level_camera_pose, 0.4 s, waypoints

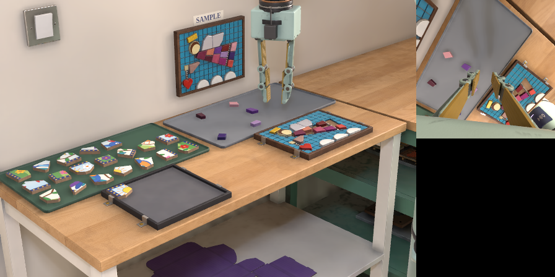R 174 649 1822, 2 100 -1, 94 -2 -35, 39. Camera 723, -1 39 92, 100 2 0
R543662706502600499594498465039

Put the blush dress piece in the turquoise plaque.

R521664721500600501600500506039
